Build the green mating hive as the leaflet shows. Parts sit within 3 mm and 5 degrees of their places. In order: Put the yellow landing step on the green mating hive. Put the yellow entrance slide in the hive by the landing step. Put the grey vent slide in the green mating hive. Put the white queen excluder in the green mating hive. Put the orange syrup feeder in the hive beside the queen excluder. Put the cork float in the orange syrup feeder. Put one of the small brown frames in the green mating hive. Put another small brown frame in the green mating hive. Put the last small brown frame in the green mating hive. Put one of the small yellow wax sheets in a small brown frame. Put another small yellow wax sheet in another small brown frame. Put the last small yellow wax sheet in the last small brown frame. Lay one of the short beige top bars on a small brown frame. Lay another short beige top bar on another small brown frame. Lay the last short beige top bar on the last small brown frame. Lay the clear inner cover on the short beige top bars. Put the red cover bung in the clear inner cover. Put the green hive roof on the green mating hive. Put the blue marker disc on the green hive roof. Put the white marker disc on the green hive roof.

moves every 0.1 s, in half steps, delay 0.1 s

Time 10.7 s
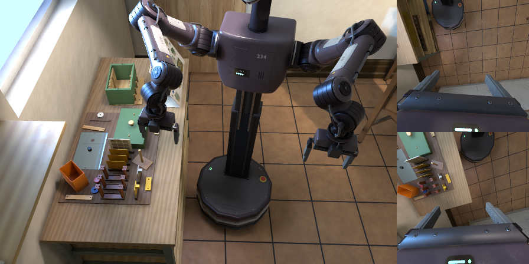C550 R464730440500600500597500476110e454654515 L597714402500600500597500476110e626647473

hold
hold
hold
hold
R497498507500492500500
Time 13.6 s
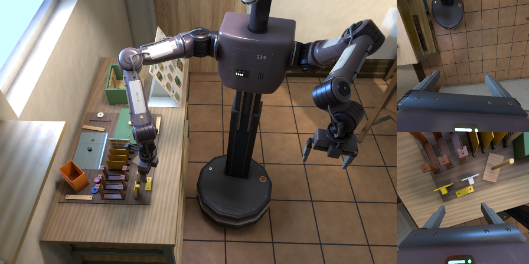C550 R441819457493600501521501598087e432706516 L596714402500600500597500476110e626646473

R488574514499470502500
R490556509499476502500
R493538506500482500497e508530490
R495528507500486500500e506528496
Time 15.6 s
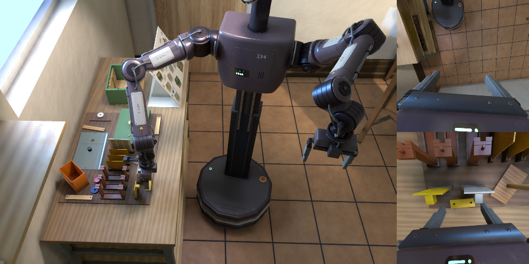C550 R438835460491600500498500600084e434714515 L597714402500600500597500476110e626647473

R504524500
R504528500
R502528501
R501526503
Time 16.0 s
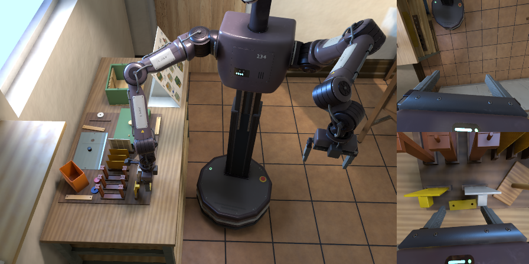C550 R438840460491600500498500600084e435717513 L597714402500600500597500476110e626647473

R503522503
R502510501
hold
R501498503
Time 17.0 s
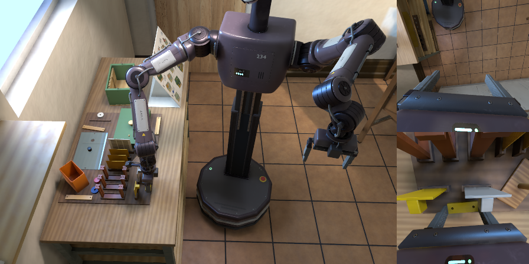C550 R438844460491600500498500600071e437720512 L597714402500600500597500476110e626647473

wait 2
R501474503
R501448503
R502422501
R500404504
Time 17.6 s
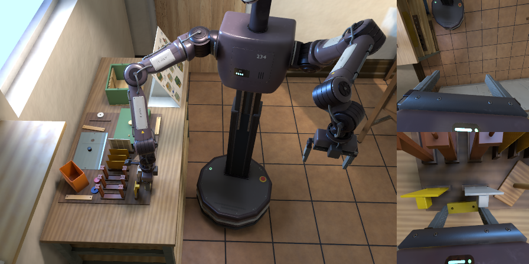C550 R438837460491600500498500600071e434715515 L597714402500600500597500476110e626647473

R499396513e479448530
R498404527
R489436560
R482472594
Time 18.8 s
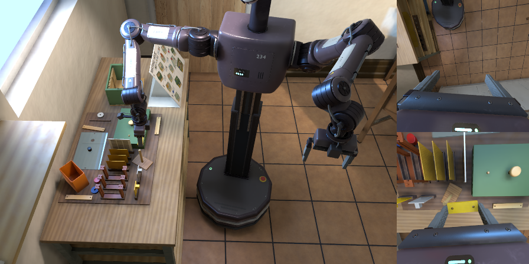C550 R427813510491600499498500600071e432705578 L597714402500600500597500476110e625647473

R478494608e554500595
R480496608e556488585
R480494608e559484578
R479492606e561482568
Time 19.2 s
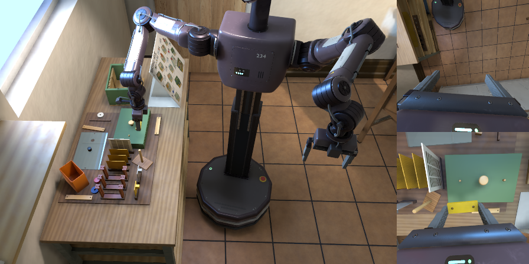C550 R422812534491600500498500600071e445703598 L596714403500600500597500476110e625647473

R479494606e561480557
R480494608e557474547
R480494608500498500500e553472539
R481494607e537454521
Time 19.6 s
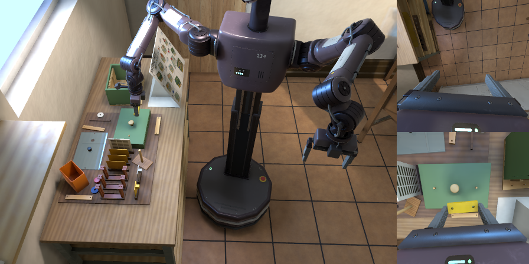C550 R418811554491600500498500600071e456699607 L597714402500600500597500476110e625647473

R484496608e515430500
R484494608e503422486
R487492607e497432480
R492494607e493442475
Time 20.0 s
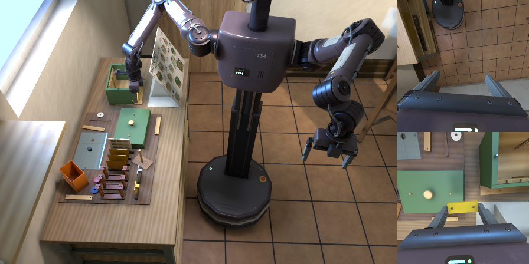C550 R413810581492600499497500600071e461683608 L596714403500600500597500476110e625647472

R494494601e484452470
R496494591e480464470
R498494575e490480483
R500496558
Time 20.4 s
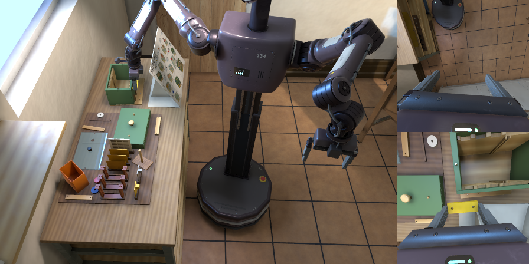C550 R412809599492600499497500600071e458675603 L596714402500600500597500476110e625647472

R501498541
R503498525
R502498512
hold
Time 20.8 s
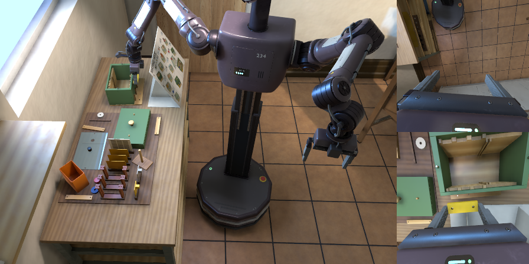C550 R411809609492600499497500600071e458675603 L597714403500600500597500476110e625647472

hold
hold
hold
R504500501
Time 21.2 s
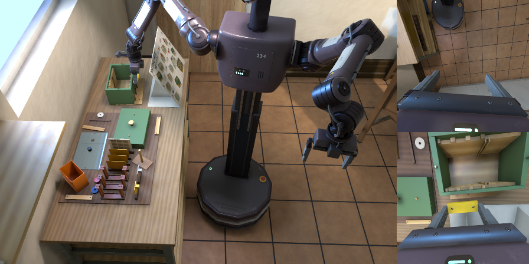C550 R411809609492600500497500600071e458675603 L596714402500600500597500476110e625647472

hold
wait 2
R503518499
R503540497
R501558498
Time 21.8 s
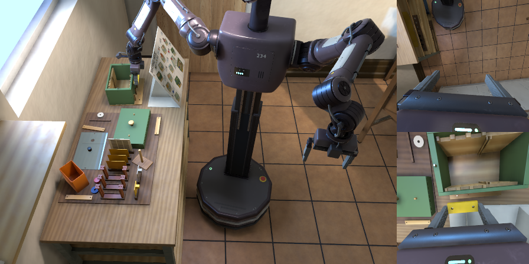C550 R411813609492600499497500600071e456678603 L597714402500600500597500476110e625647472

R502570501
R502572501
R501566503501498503500e501568518
R501562503e541588547
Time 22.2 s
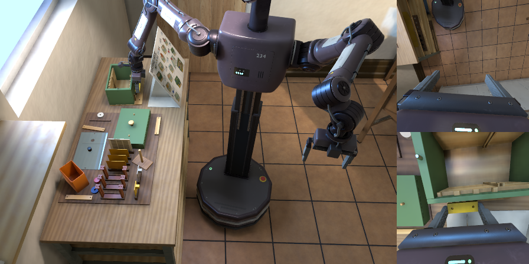C550 R411829608491600499496500600071e453692604 L596714402500600500597500476110e625647472

R505560504e556602548
R507552503e544592531
R504538500e529566514
R503524499e514538503
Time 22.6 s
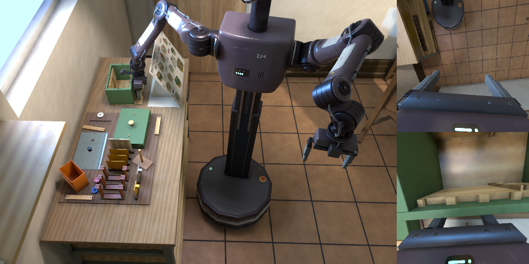C550 R411839609491600499496500600071e462707611 L597713403500600500597500476110e625647473

R501512498e506518500
R500502500e500510500
R501500503
hold
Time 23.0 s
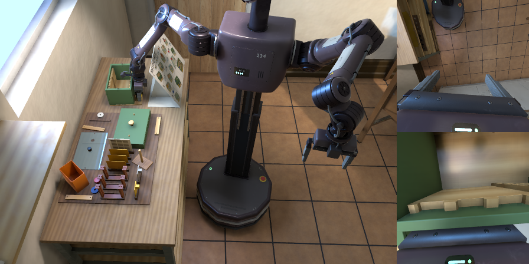C550 R411842608491600500496500600071e464713612 L596714402500600500597500476110e625647472

R501498503
R501498498
hold
R504498500
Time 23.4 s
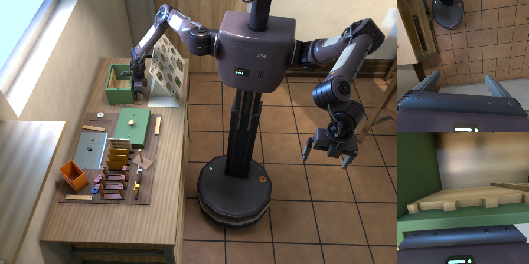C550 R411842608491600500496500600071e464713612 L597714403500600500597500476110e625647472

hold
R505500504
R503500503
hold
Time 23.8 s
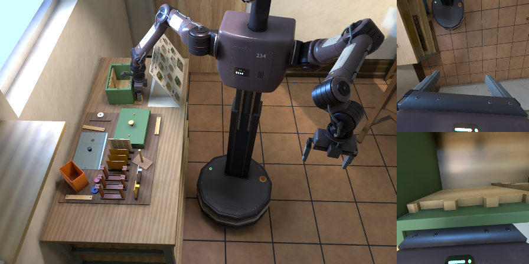C550 R411842609491600500496500600071e464713612 L596714402500600500597500476110e625647472

R502500501
hold
R502500501
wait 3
R502502501e502512501
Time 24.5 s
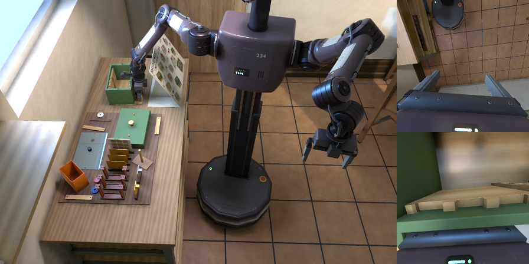C550 R411843609491600500496500600071e464713612 L596714402500600500597500476110e625647472

R502506501e506512500
Re502512501
hold
hold
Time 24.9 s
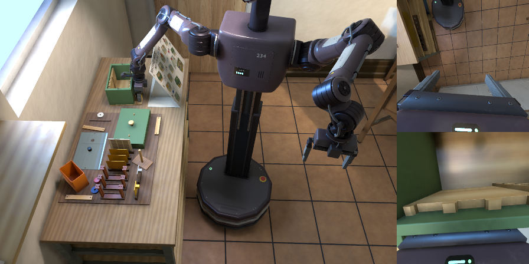C550 R411843608491600500496500600071e465715612 L597714402500600500597500476110e625647472

hold
R504502501500500500510
hold
hold
hold
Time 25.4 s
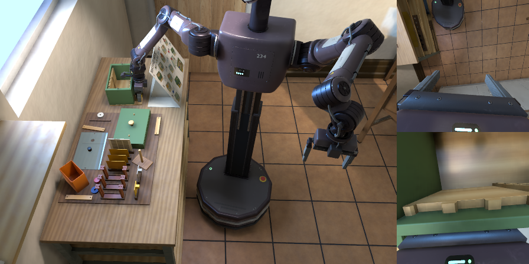C550 R411843608491600500496500600075e465715612 L597714402500600500597500476110e625647472

hold
hold
R502474501
R502452494500502500496
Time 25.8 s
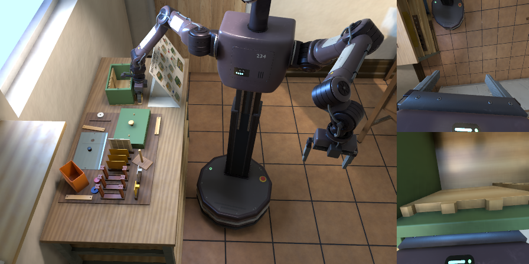C550 R411842608491600500496500600081e465714613 L596714402500600500597500476110e625647472

R505444467
R506448438500500500490e484448496
R507458414500500500500
R507470402499502497494
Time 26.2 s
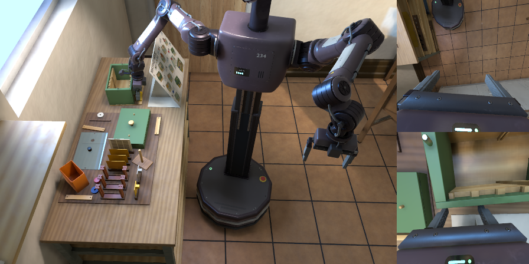C550 R412832599491600500497500600071e464705613 L597714403500600500597500476110e625647472

R507474397
R509474398500500500494e479502487
R510474400500500500500e476508484
R510472400499502497494e468508478
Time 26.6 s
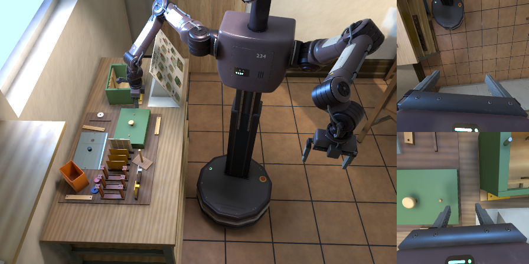C550 R413826576492600500498500600059e460703611 L596714402500600500597500476110e625647472

R510472400e465512475
R509474398500502500494e461516469
R509474398e456516461
R507474397499500497491e450516452
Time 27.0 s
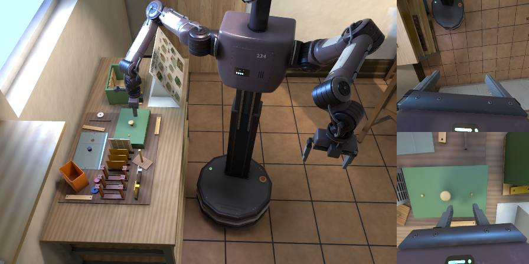C550 R415821554492600500499500600047e453705605 L597714402500600500597500476110e625647472

R508474400e448512447
R511472399500502500500e446510435
R513476399500502500500e447508429
R513482399500502500497e446502420
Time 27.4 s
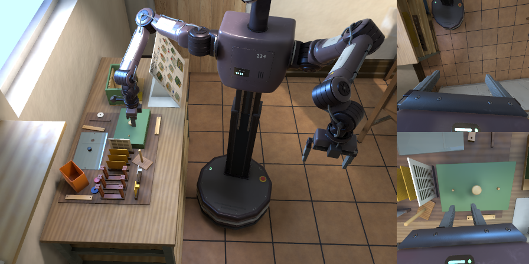C550 R416815531493600500500500600038e442708594 L596714402500600500597500476110e625647473

R515490398e445492407
R518496397499500497500e448482393
R520502398499500497500
R520502398500502500497
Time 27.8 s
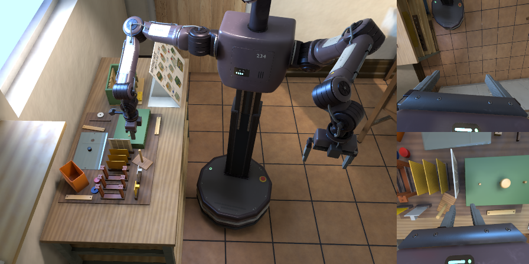C550 R420814505495600500501500600035e429706569 L596714402500600500597500476110e626647473

R520502396500502500500
R520502396
R520502398498500499500
R519500400499502497497
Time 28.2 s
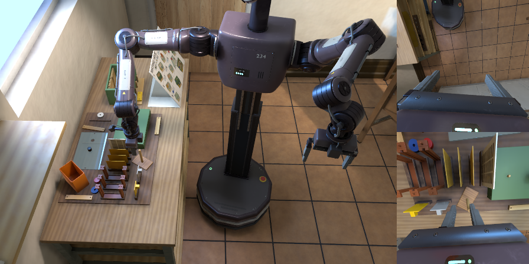C550 R424815482495600500502500600032e426704544 L596714402500600500597500476110e626647473

R520500398
R519502400
R517500405
R516500418
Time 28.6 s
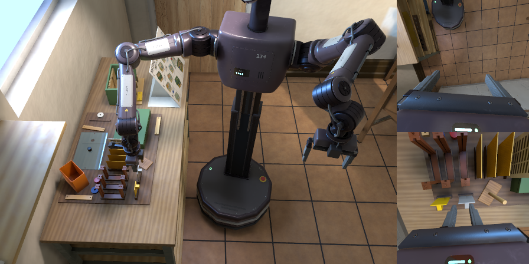C550 R427816460496600501503500600029e430706523 L596714402500600500597500476110e626647473

R514498434498502499500
R511498452
R506498468
R506498481
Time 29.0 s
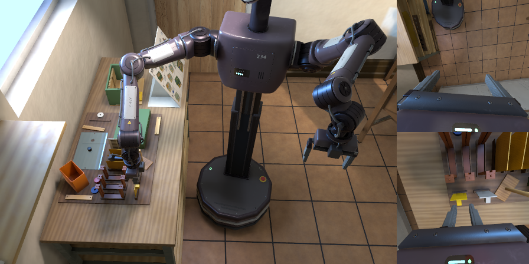C550 R429816448497600500503500600029e434707514 L597714402500600500597500476110e626647473

R503498493
hold
hold
hold
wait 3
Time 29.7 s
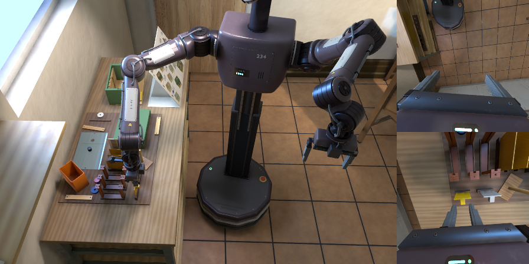C550 R429816446497600500503500600029e435708511 L597714402500600500597500476110e626647473

hold
R503514503
R503532503
R506538502
R504536501
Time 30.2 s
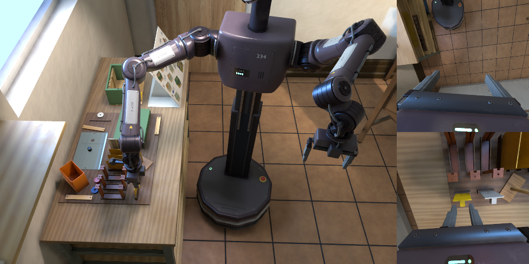C550 R429822447497600500503500600029e436711509 L597714402500600500597500476110e626647473

R504532501
R503526503
R503512503
hold
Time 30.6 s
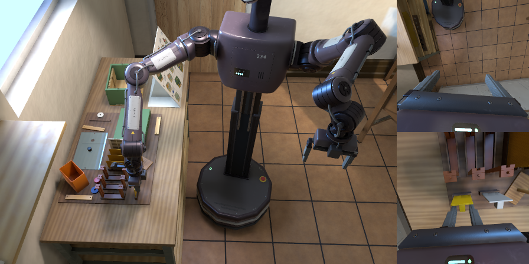C550 R430828447497600500504500600029e438714508 L597714402500600500597500476110e626647473

hold
R501498503500500500482
hold
hold
hold
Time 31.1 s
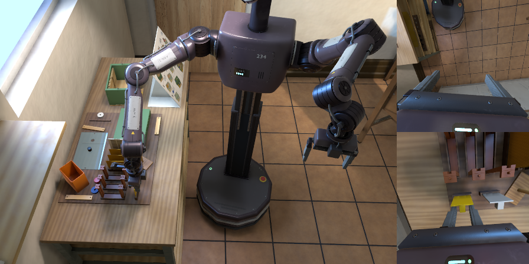C550 R429828447497600500504500600024e438714508 L597714402500600500597500476110e626647473

hold
hold
hold
R504498501500500500497
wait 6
R504476501
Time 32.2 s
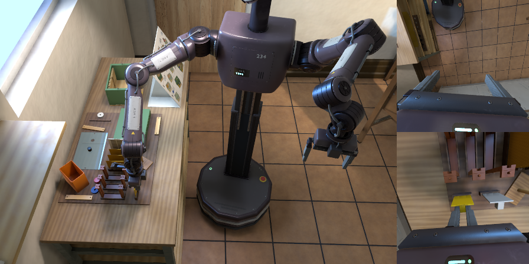C550 R429828447496600500503500600013e438714508 L596714402500600500597500476110e626647473

R504452501
R504430501
R502416505
R501400507
